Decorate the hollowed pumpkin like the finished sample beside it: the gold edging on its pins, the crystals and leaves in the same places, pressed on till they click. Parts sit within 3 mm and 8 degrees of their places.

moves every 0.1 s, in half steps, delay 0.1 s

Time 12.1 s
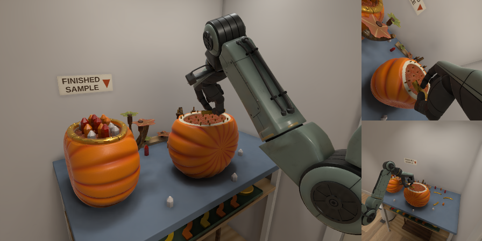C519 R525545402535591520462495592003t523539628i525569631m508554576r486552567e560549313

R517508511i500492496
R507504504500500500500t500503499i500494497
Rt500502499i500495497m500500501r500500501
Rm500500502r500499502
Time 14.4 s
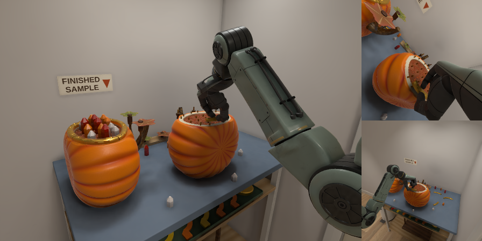C519 R528552405534592519455498589004t523538629i524569631m508554578r486551569e564550312

R500512500
R500512500
R500510500
R500506500
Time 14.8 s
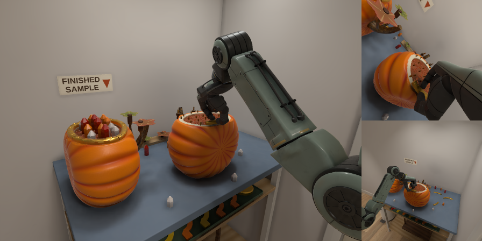C519 R529555405534592519455499589004t523538629i524569631m508554578r486551569e565550311

R501504498
hold
R500500500
hold
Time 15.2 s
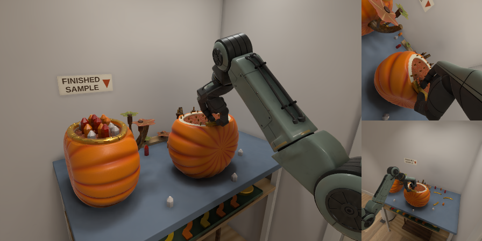C519 R529555405534592519455498589005t523538629i524569631m508554578r486551569e565550311

hold
Rt500503499i501497498
Rt500501500i500499500
Rt500499500i500501500
hold
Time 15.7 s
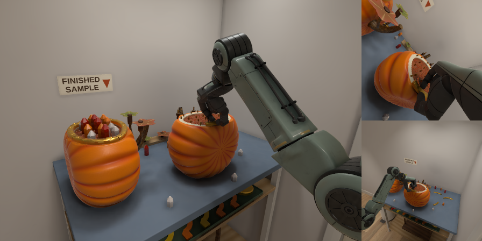C519 R529555405534592519455499589005t523537629i524569631m508554578r486551569e565550311

Rt500499500i500501500
Rt500499500i500501500
Rt500496500i499503500
Rt500496500i499504500
Rt500498500i499505500m500499504r500499503
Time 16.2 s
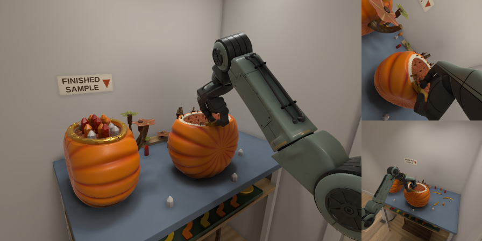C519 R529555405534592519455498589008t522535629i524571631m508554578r486551569e565550311

Rt500501500i500504499m500499506r500499506
R499496502t500503500m500500507r500498508
R495474506498504504500t500503500m500500507r500499506
R483452516495508509500r500499504
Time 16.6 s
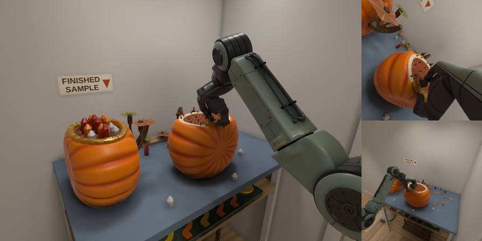C519 R528555405534592519455498589012t522534629i524576630m508553584r486549575e565550311

R453454539493516517500m500499503r500500502
R426470560490524524500m500500502r500500502
R416484574488526528500m500500501
R420492576490526528500
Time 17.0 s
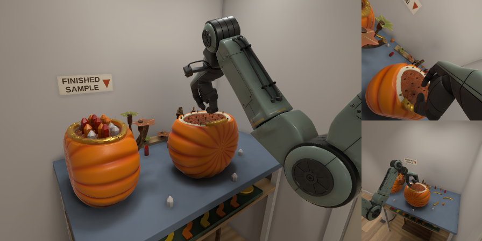C519 R519547413525596510466499594010t522536629i524577630m508552589r486549579e556544324

R429494567492524528500
R439494556497520523500
R449496546500514518500
R456498536500510513500
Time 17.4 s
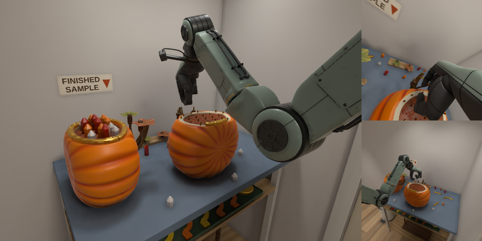C519 R502545427507600500484501599009t522536629i524577630m508553589r486549580e547534338

R466498527
R476500519503502504500
R488500510
hold
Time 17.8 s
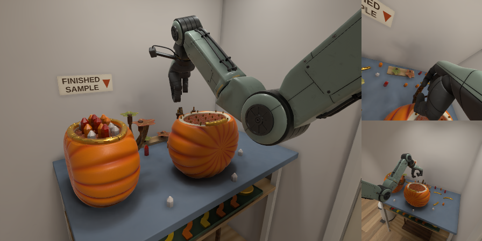C519 R494545433501600499489501599009t522536629i524577630m508553589r486549580e543529342

hold
hold
hold
R500496500
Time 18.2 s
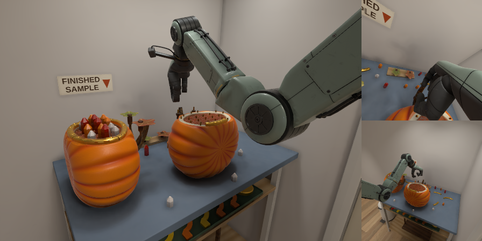C519 R494545434501600500489500599009t522536629i524577630m508553589r486549580e543529342

R500482500e500482500
R500464500e500464500
R500454500e499456502
R501454498e499458502
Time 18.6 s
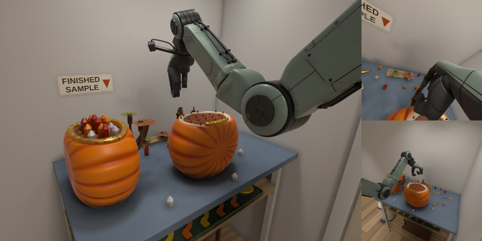C519 R493539434500600500489500599009t522536629i524577630m508553589r486549580e543525342

R500460500e500460500
R500474500e504466497
hold
hold
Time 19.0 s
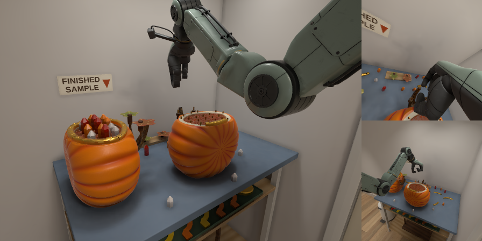C519 R494532434501600500489500599009t522536629i524577630m508553589r486549580e543517342

hold
hold
hold
R522506498500508500500
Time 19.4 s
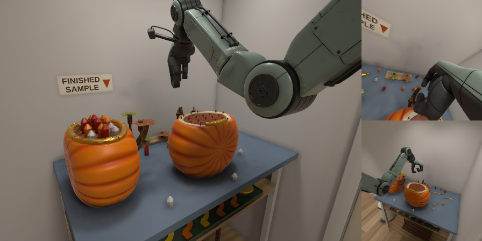C519 R494532434501600500489500599009t522536629i524577630m508553589r486549580e543517342

R546514495500518500500
R566520494499528502500
R575524494500532500500
R573524495500532500500
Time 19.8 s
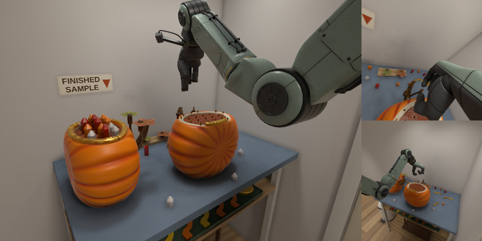C519 R504535433500600500505500600009t522536629i524577630m508553589r486549580e547520340

R564520495500530500500
R552516496499520497500
R539514495499512497500
R522508498
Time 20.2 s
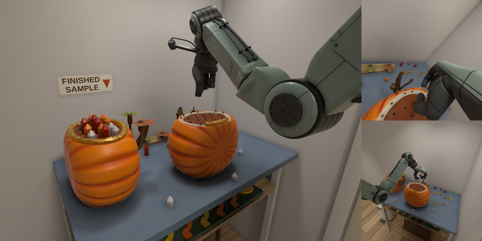C519 R517540432500600500523500597009t522536629i524577630m508553589r486549580e552524336

hold
hold
hold
hold
